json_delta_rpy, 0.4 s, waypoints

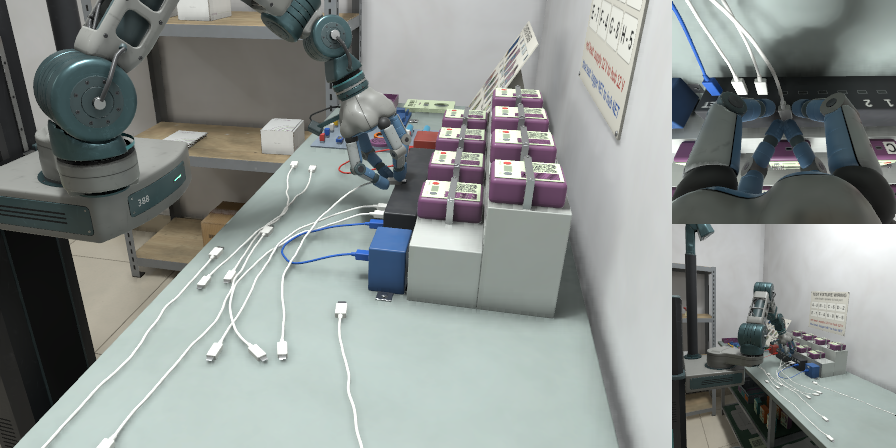R 562 192 897, 47 3 -88, 60 73 34, 19, tips 0 -29 157, 27 0 158, 0 9 157, -10 0 157. Base. Camera 743 -795 1276, -26 86 -44, 96 28 -1

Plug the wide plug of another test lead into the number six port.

{"arm": {"position": {"x": -1.9, "y": -0.3, "z": -4.3}, "rotation": {"roll": 0.0, "pitch": -7.6, "yaw": 0.0}, "grip": 0.02, "thumb": {"thumb_x": 0.0, "thumb_y": -0.1, "thumb_z": 0.0}, "index": {"index_x": 3.1, "index_y": 0.0, "index_z": 0.0}, "middle": {"middle_x": 0.0, "middle_y": -11.5, "middle_z": -5.8}, "ring": {"ring_x": 11.7, "ring_y": 0.0, "ring_z": -6.1}}}
